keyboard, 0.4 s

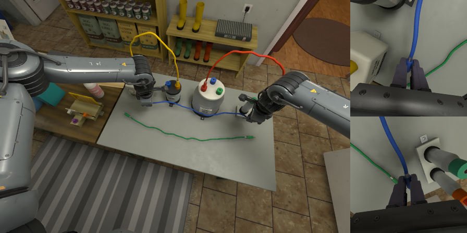R 369 613 278, 14 98 11, 44 -16 88, 14. L -141 638 379, -8 99 15, 5 16 -99, 14. Base. Camera 735, 0 91 42, 100 0 0

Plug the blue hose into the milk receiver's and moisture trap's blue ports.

R> a32 r54 w21 i14 e10 j14 x14 L> d8 r50 w6 i7 q10 l18 x14
